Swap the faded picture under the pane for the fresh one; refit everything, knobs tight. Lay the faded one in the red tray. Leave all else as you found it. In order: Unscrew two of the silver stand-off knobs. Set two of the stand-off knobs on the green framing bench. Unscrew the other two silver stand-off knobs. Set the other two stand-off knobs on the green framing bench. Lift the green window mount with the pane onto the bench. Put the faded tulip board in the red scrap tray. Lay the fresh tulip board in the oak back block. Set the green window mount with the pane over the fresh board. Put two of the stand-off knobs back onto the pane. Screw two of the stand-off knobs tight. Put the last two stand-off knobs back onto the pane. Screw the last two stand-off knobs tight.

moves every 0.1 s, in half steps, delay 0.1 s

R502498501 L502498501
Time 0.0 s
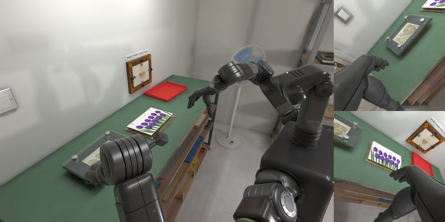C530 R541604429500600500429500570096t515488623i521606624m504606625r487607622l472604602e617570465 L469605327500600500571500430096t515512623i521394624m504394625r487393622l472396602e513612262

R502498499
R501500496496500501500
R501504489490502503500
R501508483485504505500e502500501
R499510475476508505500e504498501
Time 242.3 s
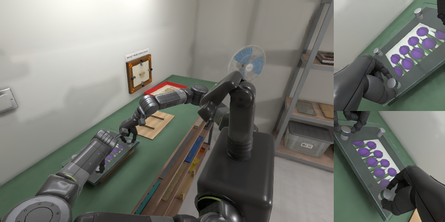C530 R457645425500600501400500501012t515527625i515565625m506544574r490540566l479539560e545603470 L433645380500600500582500443012t515472625i515434625m506457574r490460566l478461560e450582287

R502498499500512500500t502514497i502489497m500500497r500501498l500500498 L502498499500512500500t501482495i502514496m500500497r500500497l501500497
R502496499500524500500t502521493i503482493r500500497 L502498499500524500500t502478492i503519493m500500497
R501496497500538500500t502521493i503480492m500500497r500500497l501500497 L500496500500538500500t502480493m500500497r500500497l501500497
R501496497500548500500t502522493m500500497r500500497e476482486 L500494500503548501500t501480493i503520493m500500497r500500497e502514474
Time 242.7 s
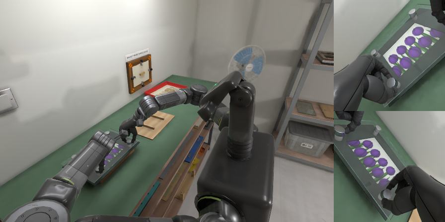C530 R457645425500600500401500512009t514530624i516563625m506544572r490540564l478539558e545603470 L434645380500600499575499434008t516469624i515436625m506457571r490460563l479461557e450583286

R502496499500546500500t504522493i503481493m500500497r500500497l501501498 L502494499503546501500i503519494m500500497r500500497l500500498
R502496499500538500500t507522493m500500497r500500497l501500498 L502494499503538501500m500500497r500500497l500500498
R503496501501524502500m500500497r500500497l500500498 L503494501500524500500t498480493m500500497r500500497l500500498
hold
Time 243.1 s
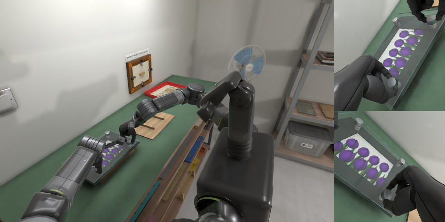C530 R457645424500600500408500540009t510530624i515562625m507544568r490540560l479540555e540600467 L433645380500600500554500416008t518469624i515436625m507456567r490460560l479461554e450586281

Rt509522493m500500497r500501497l500500498 Lt497480493m500500497r500499498l500499498
R503496501500500500500
Rt509522493m500500497l500501498
R502496499500498500500t504511497i501491497m500500499l500501500 L503494501500498500500t499490497i502510497
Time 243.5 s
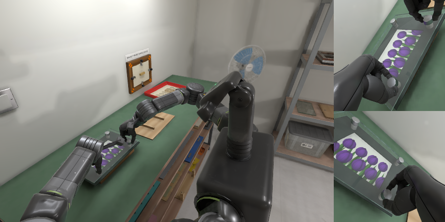C530 R457645424500600500409500542009t512530624i515562625m507544565r490541557l479540553e539600467 L433645380500600500552500414008t518469624i515436625m507456564r491459557l479460552e450587280

R502496499500494500500t499500500i500499500m500500502r500500501l500500501 L503494501500494500500t501500500i500501500m500500501r500501501l500501501
R502496499500494500500t499499500i500501500m500500502 L503494501500494500500t500501500i500499500
Rt499499500i500501500 L504496500t500501500i500498500
R503490501t500499500i500502500 L504492500t500501500i500498500
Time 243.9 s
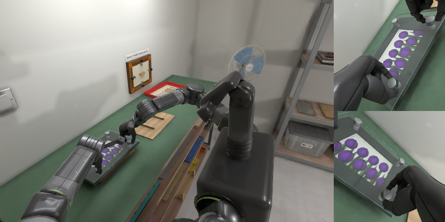C530 R457645424500600500408500539012t511528624i515564625m507544566r490541558l478540553e540600467 L433645380500600500554500416012t518472625i515434625m507457565r491460558l478460553e450586281

R503480501t500498500i500502500 L502482499t500502500i500498500
R502472499t502493500i500507500m500500502r500500502l500500502 L502472499t499506500i500494500m500500504r500500502l500500502
R502468499t503494500i500506500m500501504r500499504 L502468499t498506500i500495500m500500506r500500503l500500503
R502474499t503497500m500500506 L502474499t498504500m500500506r500501503l501501503
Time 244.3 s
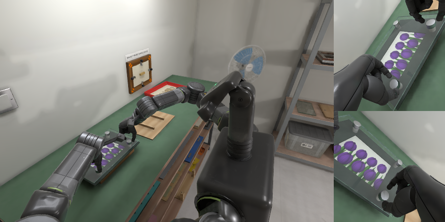C530 R457641424500600500408500539019t512523624i515570625m507544567r490541559l478540554e540599467 L434641380500600500554500416018t518476625i515429625m507457567r491460560l478461554e451585281

Rm500500505r500499503l500500502 Lt498502500m500500505r500500502l501501503
Rm500499504r500500502 Lr500500502
R502498499t501500500r500500502 Lm500500502r500500502l500500502
Rr500500502l501500502 Lr499500502
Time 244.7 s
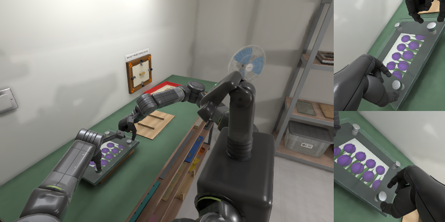C530 R457639425500600500408500539022t514522624i515572625m507544573r490540563l478540557e540597467 L433639380500600500554500416022t516479625i515428625m507457573r491461563l479462557e451584281

R504496498r500501503l501499503 L504496498l500500501
R507490501r500500502 L503490494r500499502l500499501
R512480505500498500500r500500501 L503480489500498500500
R526468511500496500500 L505468475500494500500
R543460516500494500500t501497500i500503500e542482518 L508460457500490500500t499502500i500498500e517484464
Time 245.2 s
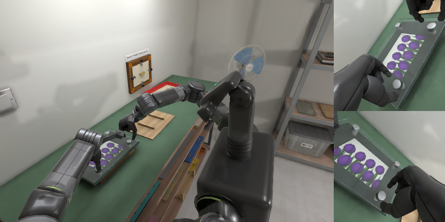C530 R457637425500600500408500539021t515522624i515572625m507543574r490540566l479539560e540597467 L434637379500600500555500416022t516479625i515428625m507457574r490460565l479461559e451584279

R559454520500490500500t501491500i500509500 L512454439500488500500t499508500i500492500e524482448
R569452526500488500500t500486500i500514500 L514454426500484500500t500513500i500487500
R575452530500488500500t500483500i500516500 L514452422500484500500t500517500i500484500
R576454531500488500500t500483500i500517500 L512454421500484500500t500518500i500483500
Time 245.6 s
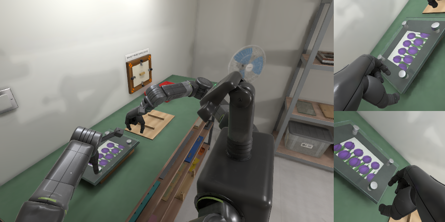C530 R468629429500600500406500533034t515513624i515581625m507543574r490540566l479539560e551594471 L435629368500600500561500421033t515486625i515420626m507457574r491460566l479461559e456581270

R573456529500490500500t500483499i500516499 L512456425498484501500t500517499i500483499
R566460525500490500500t500486498i500513498 L510460431498486501500t500514498i500486498
R552470520500492500500 L510468447497488499500
R534480513499494498500 L506478465499492498500
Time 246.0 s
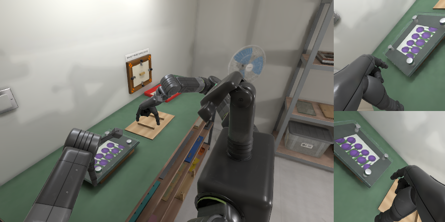C530 R482621435499600500403499526067t515492624i515602624m507543574r490540566l479539560e566594475 L437621353499600501570501428066t515508624i515397624m507457574r491460566l479461559e462582257

R517490507 L504488482
hold
hold
hold
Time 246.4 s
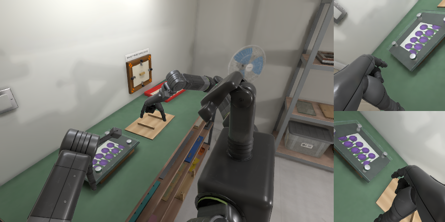C530 R486619436500600500403500523072t515488623i515605624m507543574r490540566l479539560e571594476 L438618349500600500572500431071t515512623i515394624m507457574r491460566l479461559e464583254

hold
hold
hold
hold
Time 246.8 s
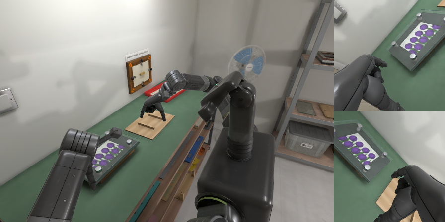C530 R486619436500600500403500523072t515488623i515605624m507543574r490540566l479539560e570594476 L438618349500600500572500431071t515512623i515394624m507457574r491460566l479461559e464583254

hold
hold
hold
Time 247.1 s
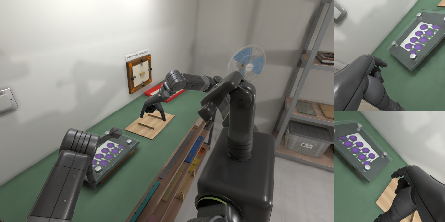C530 R486619436500600500403500524072t515488623i515605624m507543574r490540566l479539560e570594476 L438618349500600500572500431071t515512623i515394624m507457574r491460566l479461559e464583254

hold
hold
L502498499
done
